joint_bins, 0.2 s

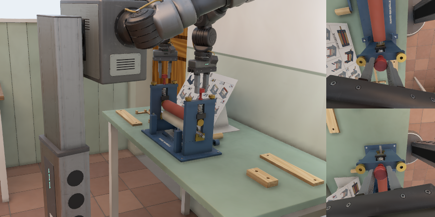R joints 118 24 -119 135 -60 6 106, 385 -180 280, 0 1 -100, -100 -1 0, 30. L joints 117 17 -119 122 -59 11 -107, 434 136 281, 0 0 -100, -88 47 0, 30. Torso joints 838. Base. Camera -540 -1205 582, 57 78 -27, 81 -58 3

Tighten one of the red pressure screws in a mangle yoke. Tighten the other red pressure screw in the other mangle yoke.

128 127 127 128 129 127 214 43 130 127 125 128 132 128 42 43 128 128 128 128
